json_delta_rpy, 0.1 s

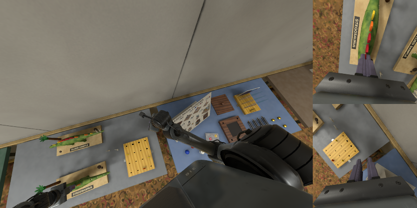R 325 -68 320, 21 21 -95, 70 -71 0, 18. L 294 567 173, 0 1 -100, 97 -25 0, 4. Base. Camera 206 -31 995, 30 -20 -93, -56 -83 0

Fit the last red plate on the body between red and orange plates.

{"left": {"position": {"x": -0.4, "y": -0.3, "z": -1.6}, "grip": 0.00}}
